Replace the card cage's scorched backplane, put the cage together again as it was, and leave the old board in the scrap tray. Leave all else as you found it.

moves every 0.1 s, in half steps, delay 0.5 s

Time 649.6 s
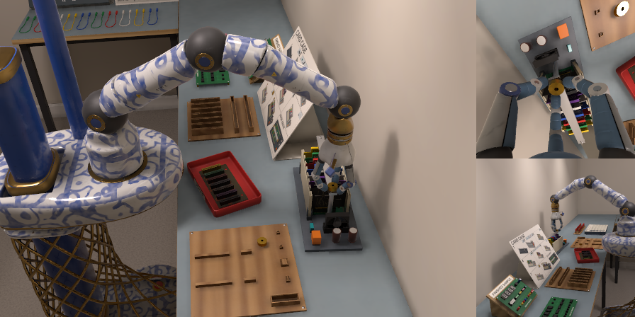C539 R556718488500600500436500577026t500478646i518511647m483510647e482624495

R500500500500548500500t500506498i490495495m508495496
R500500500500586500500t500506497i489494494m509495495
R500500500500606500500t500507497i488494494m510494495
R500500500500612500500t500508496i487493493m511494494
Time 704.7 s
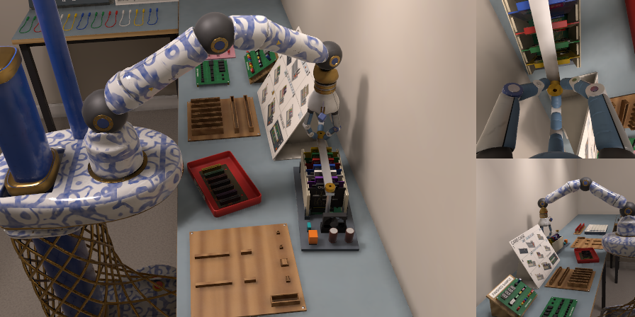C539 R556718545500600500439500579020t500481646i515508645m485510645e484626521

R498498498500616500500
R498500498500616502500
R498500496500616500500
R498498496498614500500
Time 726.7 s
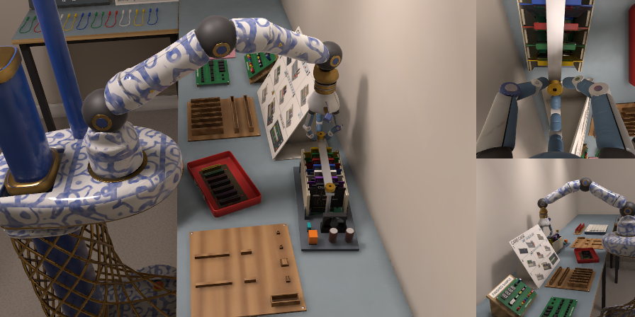C539 R555718545500600500406500535028t500478646i519511646m481511646e485627515

R498500500500594502500t500508496i492496496m509494495
R498500500500612502500t500509496i491495496m510493495
R498498498500614500500t500511495i489495495m511493494
R498498498498616500500t500512495i488494494m513492493
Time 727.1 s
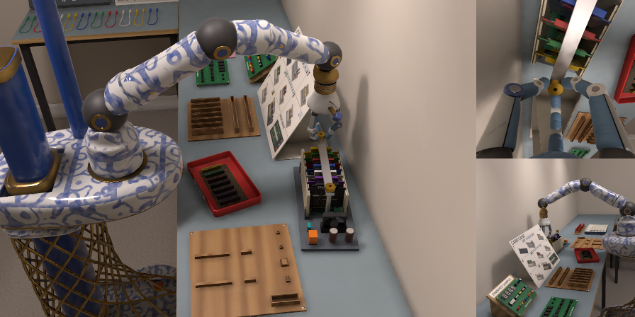C539 R556718545500600500404500528022t500481647i517509646m483510647e486627515

R498498498498616500500t500512494i488493493e491494533
R498498500500614500500m514491492
R498498500500614500500
R498498498500616502500t500511495
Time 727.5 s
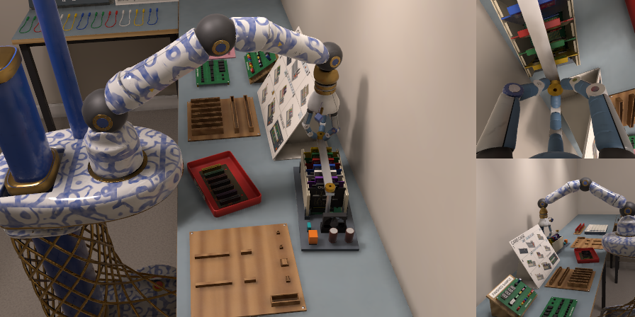C539 R556718545500600500448500585020t500482646i515509645m484509646e484626519

R498498498500616502500
R498498498500616500500
R498498500498614500500
R498498500498614500500
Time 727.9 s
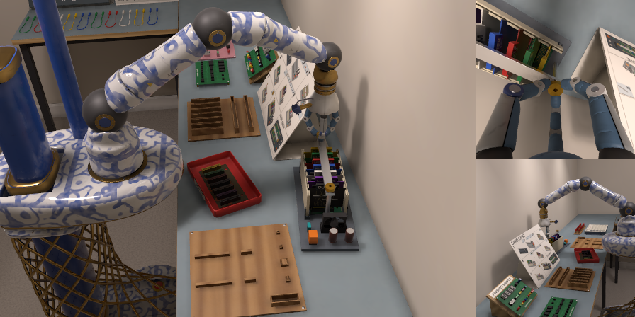C539 R556718545500600500527500596020t500483646i515509645m484509646e483625525

R498498498500608500500
R498498498500570500500
hold
R498498500500504500500
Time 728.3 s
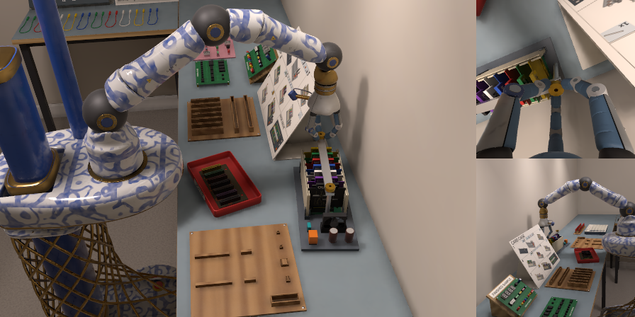C539 R556718545500600500589500545020t500483646i516509645m485510645e482626530

hold
R498498500500500500500t500508497i489494495m509493495
R498498500500502500500t500503499i496498499m503498499
Rt500499500i501500500m499500500
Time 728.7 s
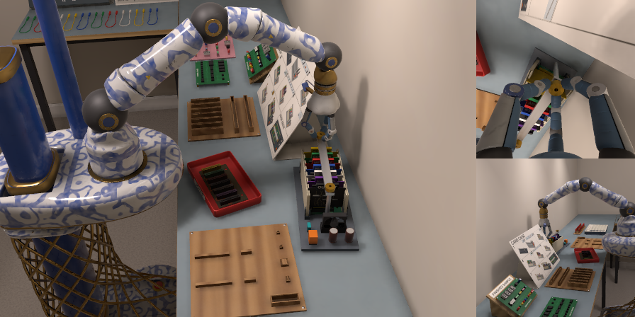C539 R556718545500600500600500495020t500483646i516509645m485510645e481626533

R498498500500482500500i501501500m499500500
R500500500500456500500t500498499i501501499m499500499
R500500500500424500500i501500499m499500499
R500500500500402500500t500498500
R498498500500392500500
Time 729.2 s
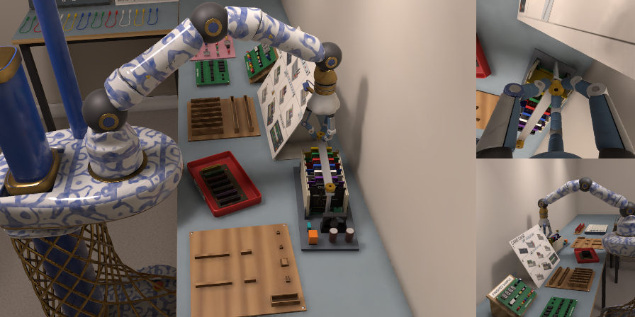C539 R556718545500600500600500493021t500482646i517509646m485511646e481626533

R500498500500390500500
R500498500500390500500t500499500
R500500500500390500500m501500500
R500500500500390500500
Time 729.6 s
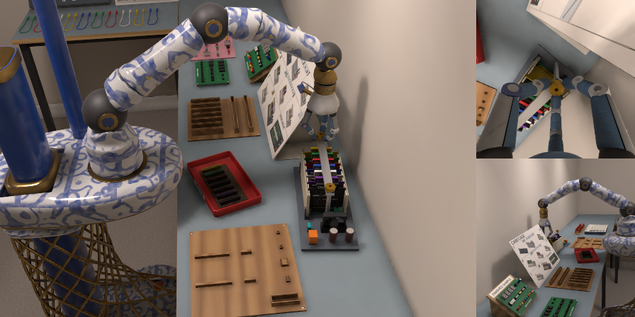C539 R556718545500600500595500531025t500480645i519511645m483511645e482625530

R500500500500390500500e506502482
R500498500500390500500
R498498502500390500500
R500500500500388500500
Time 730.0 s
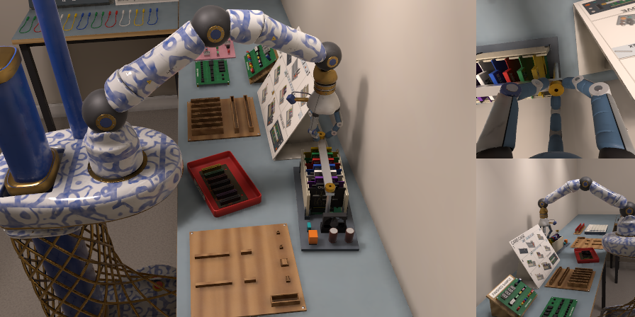C539 R556718545500600500544500590026t500479646i519510645m482511645e483625525

R500500500500390500500t500499501i500501501m499500501
R500500500500390500500
R500498500502398500500t500501501i500501501
R500498500502432500500t500504501i498498501m503498501
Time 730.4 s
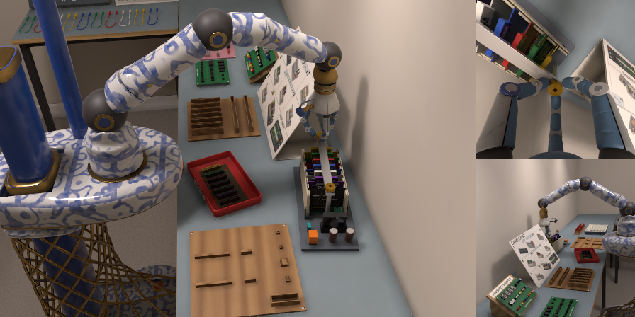C539 R556718545500600500467500594026t500479646i519510645m482511645e484626521

R500500500500472500500t500504500i497498501
R498500502500500500500t500501499i497498500m503498500
R498500500500520500500t500505498i496498498m504497498
R500500500500558500500t500510496i491495495m509495495
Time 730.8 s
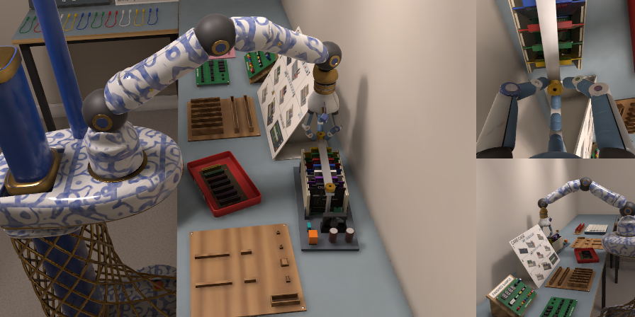C539 R555718545500600500410500543028t500478646i519511646m481511646e485627516

R500500500500594500500t500514494i486492492m514492492
R498500500500612502500t500512495i488494494m512492493
R498500500500614502500t500512494i487494493m513490492
R498498500498616500500
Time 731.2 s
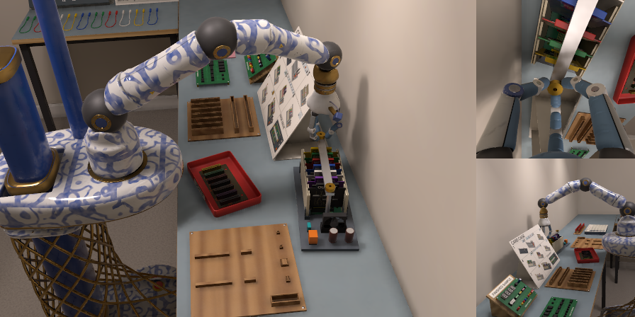C539 R556718545500600500403500526023t500479647i517509647m484510647e485627515

R498498500498616500500
R498500500500614500500
R498500498500614500500
R498498498500614502500
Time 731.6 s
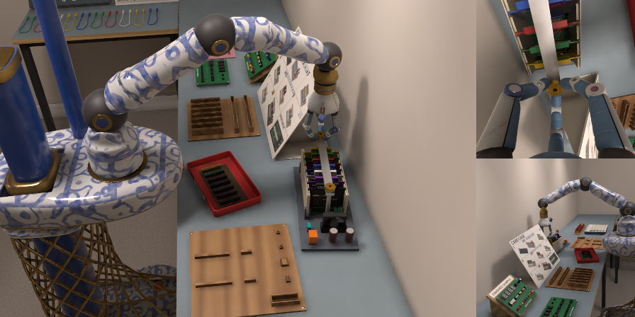C539 R556718545500600500439500579019t500482646i515508645m485510646e484626519

R498498498500616502500
R498500498500616500500
R498498498498614500500i487493493m513488491
R498498498498614500500
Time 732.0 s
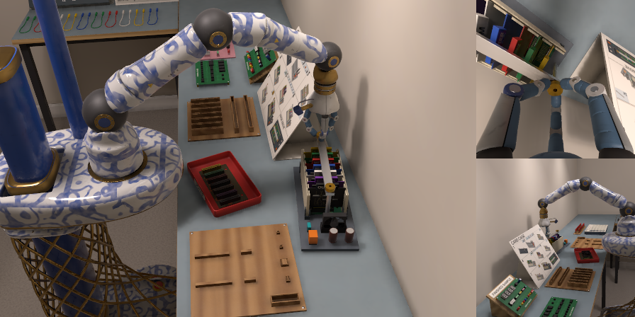C539 R556718545500600500517500598019t500482646i515508645m485510646e483625525

R498500498500608500500
R498498498500570500500
Ri485495492m512488492
Re499502508
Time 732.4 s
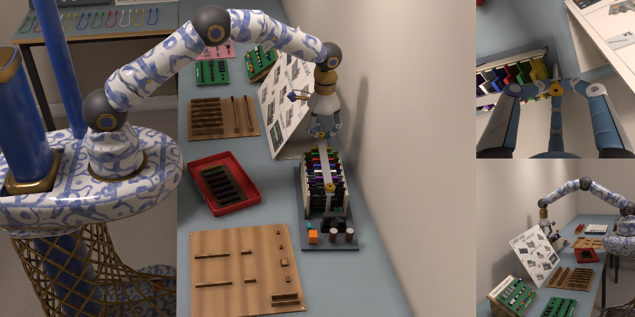C539 R556718545500600501584499553019t500483646i515509645m485511646e482625530

R498498498500500500500
hold
hold
R498498498500502500500t500508497i488496495m509491495
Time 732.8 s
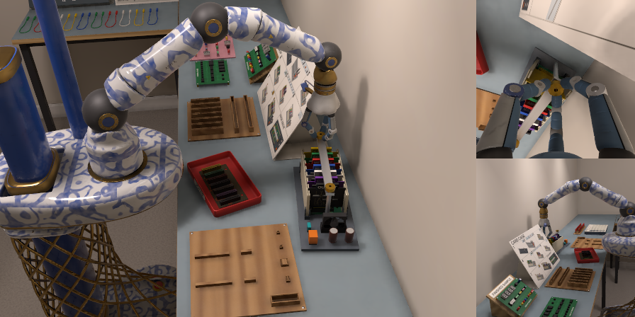C539 R556718545500600500600500495019t500483646i516508645m486511646e481626533

Rt500503499i496499498m503497498
R498498498500482500500t500499500i501500500m499500500
R498500498500454500500t500499500i501501500m499500500
R498500498500424500500t500498500i501500500m498500500
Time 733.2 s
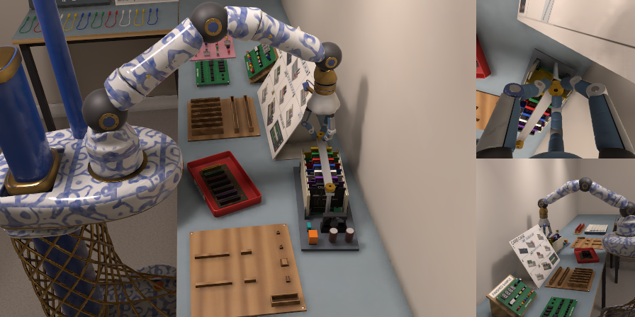C539 R556718545500600500600500494019t500483646i516508645m486511646e481626534

R500500498500402500500t500498500i501501500
R500500500500392500500m499501499
R500498500500390500500i501500499
R500498500500390500500
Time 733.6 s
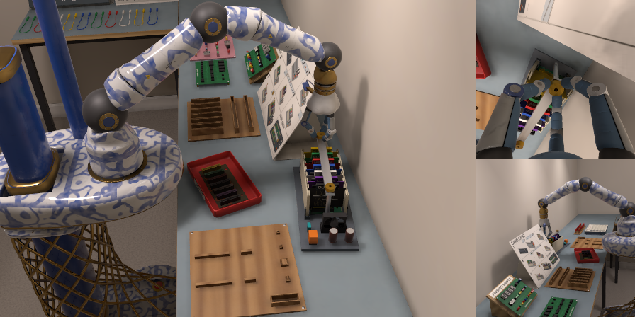C539 R556718545500600500600500502023t500481646i518509646m485512646e481625533

R500498500500390500500i500499500
R500500502500390500500
R500500500500390500500i499500500m500500501
R500500500500390500500t500499500
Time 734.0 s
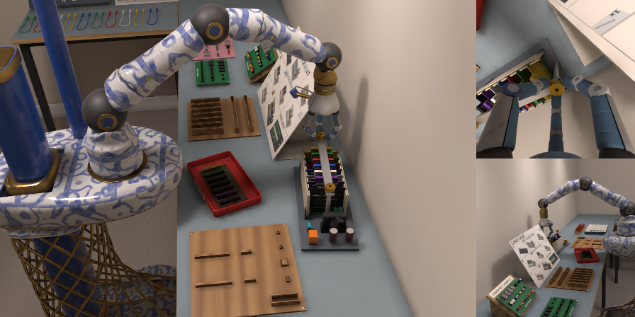C539 R556718545500600500576500565026t500479646i519511646m483512646e482625528

R500498500502390500500t500498500i501501501m499499501
R500498500502390500500i501501501m499499500
R500498500500390500500i501501501m498499500
R500500500500390500500t500499500
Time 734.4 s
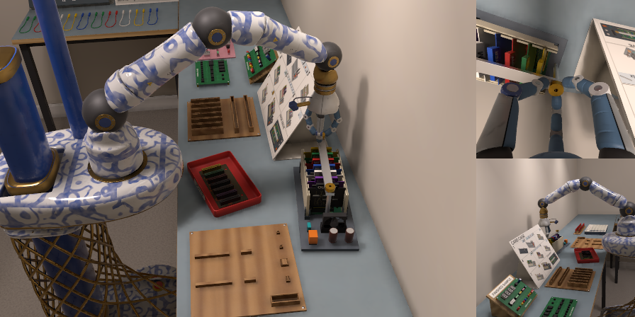C539 R555718545500600500506500600027t500479646i519510646m482513645e483626523

R500500502500396500500t500502500i498499500m502498500
R500500500500432498500t500504500i496498500m504498500
R500500500500472498500i496498500m504498500
R498498500500500500500t500501500i498499500m501499500
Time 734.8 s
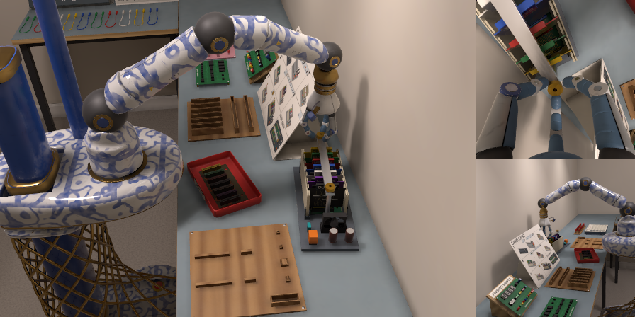C539 R556718545500600500433500574029t500478646i520511646m481512646e485627518

R500500500500520500500t500505498i493496497m507496497
R500500500500558500500t500510495i487493493m513493493
R500500500500594500500t500510495i487493493m513492493
R498498498500612500500m511491494
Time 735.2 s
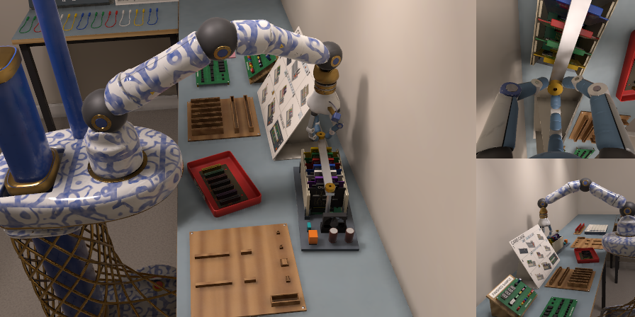C539 R556718545500600500403500524024t500480646i517510647m483510646e486627515

R498498498500616500500t500507497i490497495m507491495
R498498498500616500500t500509496i487497494m508490494e491494531
R498498498500616502500t500511495i486497493m509487493
R500498500500616500500i485499494m510485492
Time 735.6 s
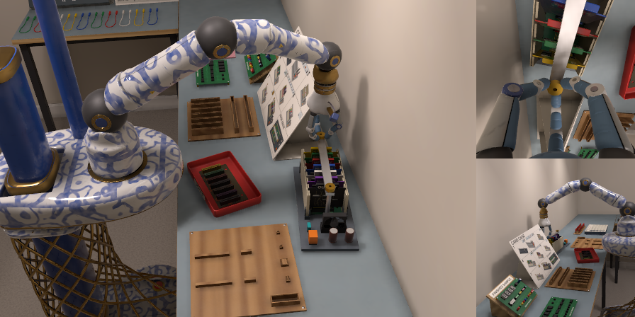C539 R556718545500600500413500549020t500481646i516507646m486511646e485627517

R500498500500614500500i485502494m509482492
R500498498500616500500i483504494m508480492
R500498498500616502500i483506494m506479492
R502498496498616500500t500510496i484509495m505476492
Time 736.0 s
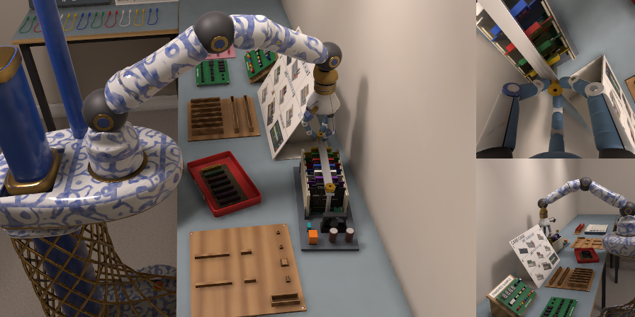C539 R555718545500600500477500597019t500482645i515504645m487513646e483626523

R503498492498618500500i488504495
R501498492498618500500t501511495i488505496
R501498488498610500500t501513494m502475493
R497498486498572500500t501514494i493498498
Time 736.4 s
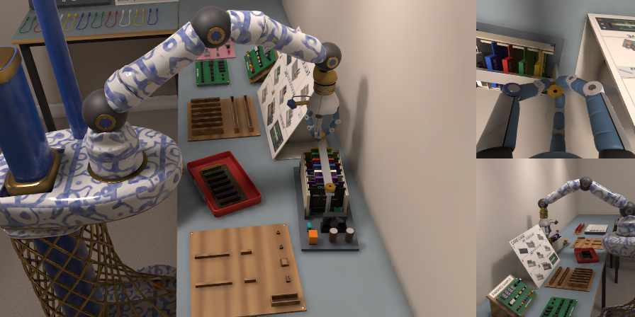C539 R555718546500600501555499583017t500483645i514503644m490516645e482625528

hold
R495498486500506500500t501512495i491500497m495477497
Rt501511495i491501497m493479498
Rt501508497i494500498m495486499
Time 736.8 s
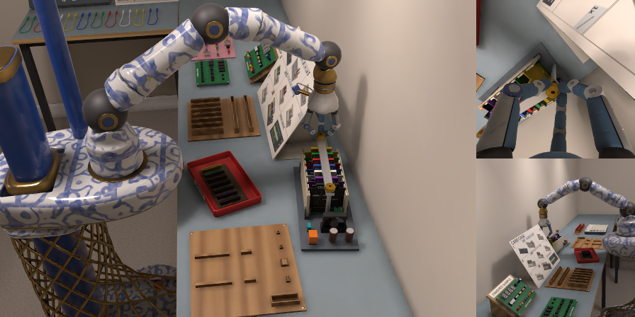C539 R556718547500600500599500516014t500483645i508509643m496516643e481626533

R495498486t500503499i498500499m499497499
Rt500499500i500500499m500500499
R497498488i500501500m498499500
Rt500498499i498501499m497499500
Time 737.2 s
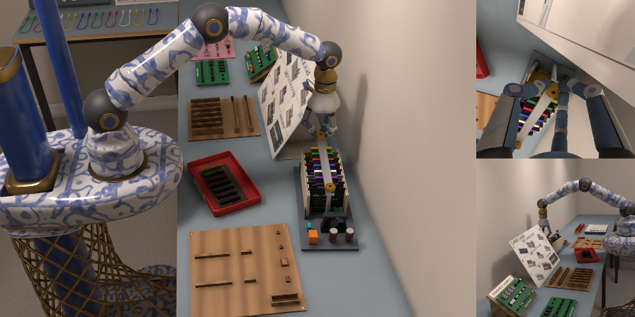C539 R556718547500600501600500495015t500483646i511507644m499516642e481626534

Rt500498500i497501499
Rt500495500i500503499m491501502
Ri501505500m484498504
Ri502505500m482499504
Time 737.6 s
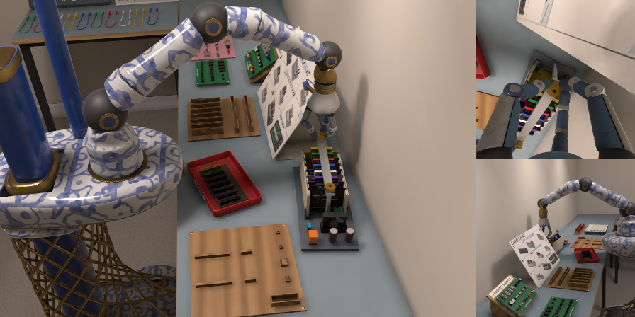C539 R556718545501600501600500494021t500481646i516507646m500519642e481626533

R498500500t500499501i502504501m485495503
Rm494496502
Ri501500501
R500476500m501498500
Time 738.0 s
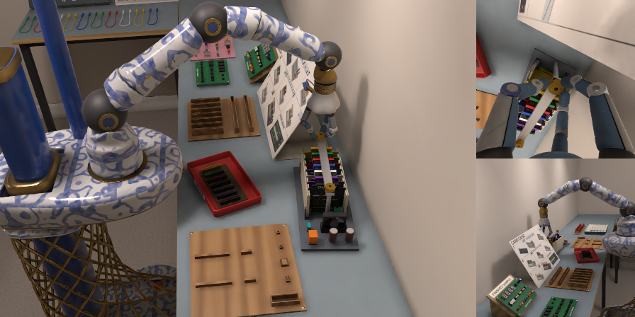C539 R556718545501600500600500494026t500478646i519509646m494519643e481626533

R500448500i500499500
R486426497
R470422493t500499500i501500500m499500500
R449424487t500493500i506503500m494503500
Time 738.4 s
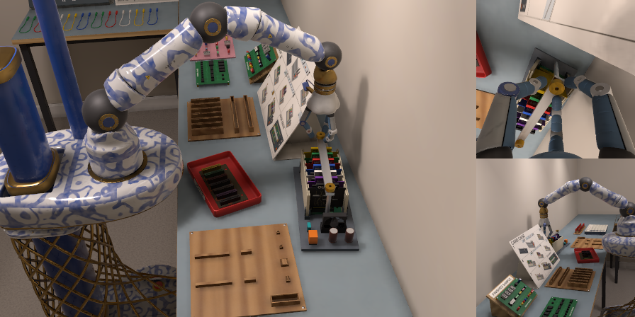C539 R555718545500600500600500494034t500476647i521514646m478514647e481626533

R429432482t500488500i511506500m490506500
R414440478t500484500i514508500m486508500
R408448478i511506500
R405456480
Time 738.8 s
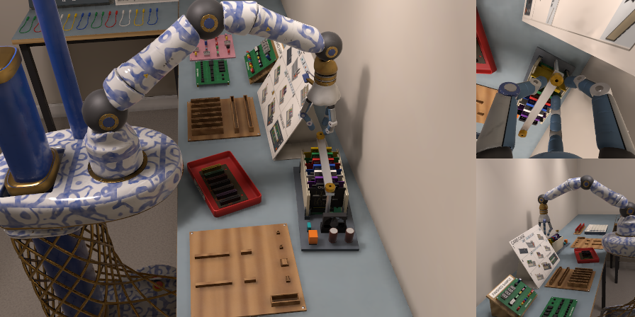C539 R554707545501600500600499494033t500476647i521513647m479512647e476618532

R406462478
R415470480
R429476484
R457492490
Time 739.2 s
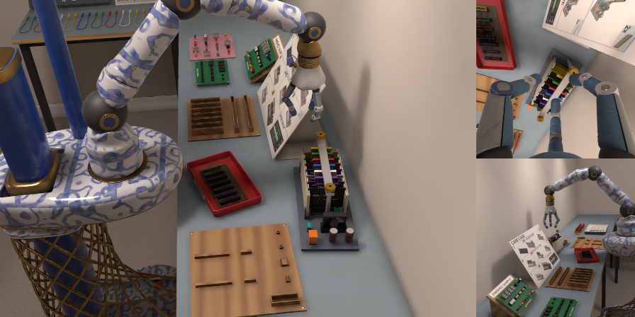C539 R539693541501600501600499494061t500461647i533519647m467519647e460603528

R482508494
R498512498
hold
hold
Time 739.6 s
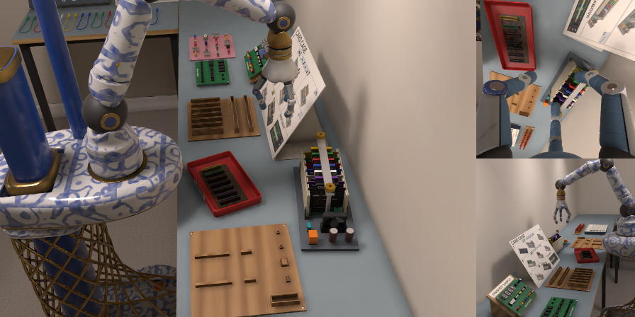C539 R520686537501600501600499494069t500458647i537521647m463521647e444594522

hold
hold
hold
hold
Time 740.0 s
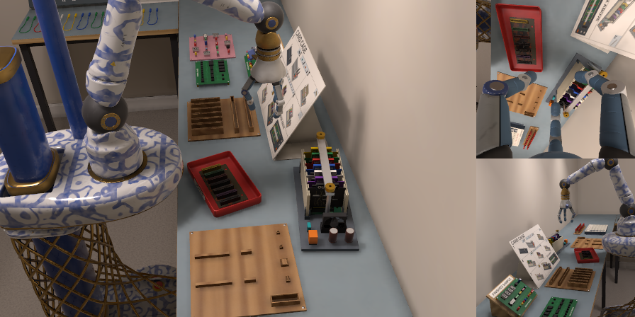C539 R517687536500600501600500494069t500458647i537521647m463521647e443593522

hold
hold
hold
hold
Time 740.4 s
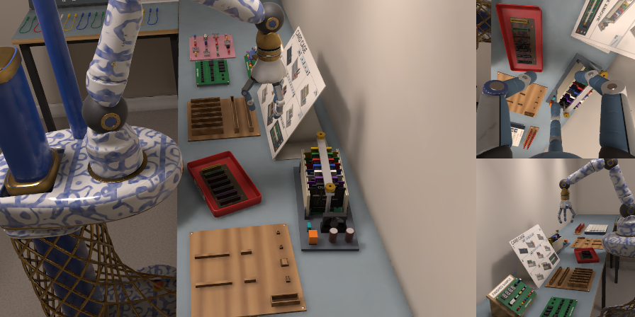C539 R517687536500600500600500494069t500458647i537521647m463521647e443593522

hold
hold
hold
hold
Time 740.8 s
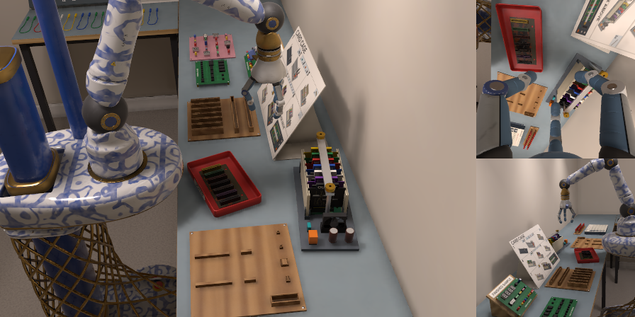C539 R517687536500600500600500494069t500458647i537521647m463521647e443593522

done
